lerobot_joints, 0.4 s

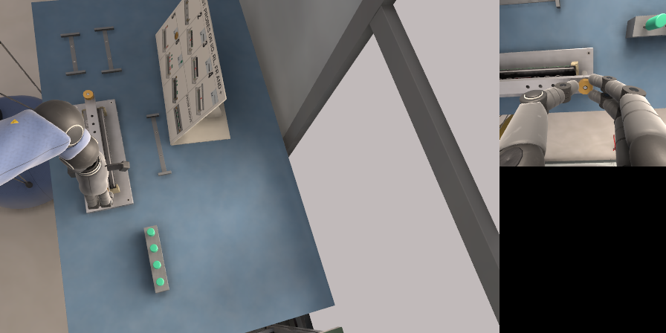R joints 130 56 -134 122 -71 13 -133, 627 -391 963, -1 0 -100, 21 -98 0, 16, tips 0 -18 176, 15 19 178, -15 21 177. Torso joints 651. Base. Camera 876 -682 2002, 13 36 -93, 99 6 16
{"j1.pos": 129.7, "j2.pos": 56.2, "j3.pos": -134.1, "j4.pos": 121.6, "j5.pos": -71.3, "j6.pos": 12.9, "j7.pos": -132.8, "grip.pos": 10, "thumb_x.pos": 0.0, "thumb_y.pos": -18.2, "thumb_z.pos": 176.0, "index_x.pos": 15.2, "index_y.pos": 19.3, "index_z.pos": 177.6, "middle_x.pos": -15.2, "middle_y.pos": 21.0, "middle_z.pos": 177.5, "t1.pos": 650.8, "forward.pos": 0.0, "left.pos": 0.0, "turn_left.pos": 0.0}

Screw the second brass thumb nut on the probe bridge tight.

{"j1.pos": 128.5, "j2.pos": 56.8, "j3.pos": -132.2, "j4.pos": 121.5, "j5.pos": -72.6, "j6.pos": 12.5, "j7.pos": -90.1, "grip.pos": 0, "thumb_x.pos": 0.0, "thumb_y.pos": 4.0, "thumb_z.pos": 165.7, "index_x.pos": 15.2, "index_y.pos": 3.0, "index_z.pos": 171.1, "middle_x.pos": -15.2, "middle_y.pos": 2.6, "middle_z.pos": 171.3, "t1.pos": 649.7, "forward.pos": 0.0, "left.pos": 0.0, "turn_left.pos": 0.0}
